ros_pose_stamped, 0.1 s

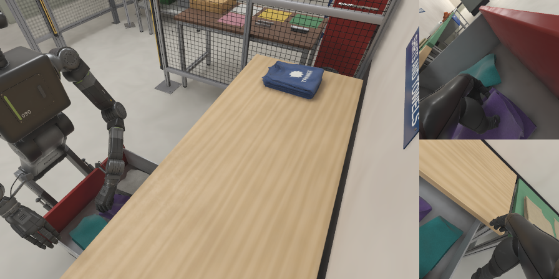R 323 -293 883, 0 0 -100, 100 1 0, 96, tips 15 -12 123, 21 106 124, 4 106 125, -13 107 122, -28 103 103. L 295 -52 657, 0 -4 -100, 0 100 -4, 24, tips 15 -19 124, 15 -74 125, 6 -44 75, -10 -40 66, -21 -40 59. Base. Camera 1028 -361 1761, -33 61 -72, 88 47 0
right_pose: {position: {x: 0.3231, y: -0.2930, z: 0.8827}, orientation: {x: 0.703, y: 0.711, z: -0.001, w: 0.000}}
right_gripper: {position: 0.0960}
right_thumb: {thumb_x: 0.0153, thumb_y: -0.0122, thumb_z: 0.1228}
right_index: {index_x: 0.0208, index_y: 0.1065, index_z: 0.1239}
right_middle: {middle_x: 0.0043, middle_y: 0.1062, middle_z: 0.1253}
right_ring: {ring_x: -0.0125, ring_y: 0.1072, ring_z: 0.1218}
right_little: {little_x: -0.0275, little_y: 0.1032, little_z: 0.1028}
left_pose: {position: {x: 0.2953, y: -0.0519, z: 0.6568}, orientation: {x: 0.001, y: 1.000, z: -0.021, w: 0.002}}
left_gripper: {position: 0.0244}
left_thumb: {thumb_x: 0.0150, thumb_y: -0.0195, thumb_z: 0.1245}
left_index: {index_x: 0.0153, index_y: -0.0741, index_z: 0.1251}
left_middle: {middle_x: 0.0061, middle_y: -0.0435, middle_z: 0.0745}
left_ring: {ring_x: -0.0099, ring_y: -0.0403, ring_z: 0.0663}
left_little: {little_x: -0.0213, little_y: -0.0395, little_z: 0.0595}
base: {forward: 0.0000, left: 0.0000, turn_left: 0.000}

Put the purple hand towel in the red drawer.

right_pose: {position: {x: 0.3232, y: -0.2930, z: 0.8827}, orientation: {x: 0.703, y: 0.711, z: 0.000, w: 0.001}}
right_gripper: {position: 0.0956}
right_thumb: {thumb_x: 0.0153, thumb_y: -0.0123, thumb_z: 0.1227}
right_index: {index_x: 0.0210, index_y: 0.1068, index_z: 0.1241}
right_middle: {middle_x: 0.0043, middle_y: 0.1061, middle_z: 0.1253}
right_little: {little_x: -0.0277, little_y: 0.1043, little_z: 0.1023}
left_pose: {position: {x: 0.2950, y: -0.0492, z: 0.6575}, orientation: {x: 0.001, y: 1.000, z: -0.019, w: 0.001}}
left_gripper: {position: 0.0190}
left_thumb: {thumb_x: 0.0151, thumb_y: -0.0226, thumb_z: 0.1244}
left_index: {index_x: 0.0153, index_y: -0.0702, index_z: 0.1251}
left_middle: {middle_x: 0.0065, middle_y: -0.0435, middle_z: 0.0745}
left_ring: {ring_x: -0.0099, ring_y: -0.0404, ring_z: 0.0660}
left_little: {little_x: -0.0208, little_y: -0.0397, little_z: 0.0596}
base: {forward: 0.0000, left: 0.0002, turn_left: 0.000}
